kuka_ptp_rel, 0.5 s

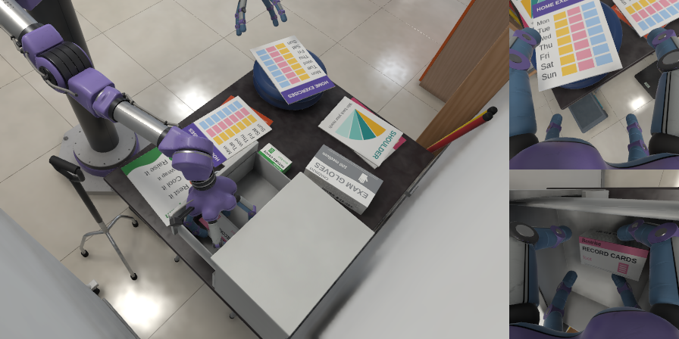R joints 64 18 30 28 -83 -103, 862 -525 948, 39 -17 -90, -31 90 -30, 101, tips 0 -60 179, 61 0 179, 1 61 179, -60 0 179. L joints 12 32 91 90 -82 97, 672 325 897, 52 -54 -67, -36 -84 40, 195, tips 0 110 179, 110 0 179, 0 -110 179, -110 0 179. Camera 973 -899 1949, -9 50 -86, 94 33 10

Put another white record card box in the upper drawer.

R: PTP_REL {A1 -2.53, A2 0.60, A3 10.36, A4 4.81, A5 -10.18, A6 4.62}
R: GRIP(101.0)
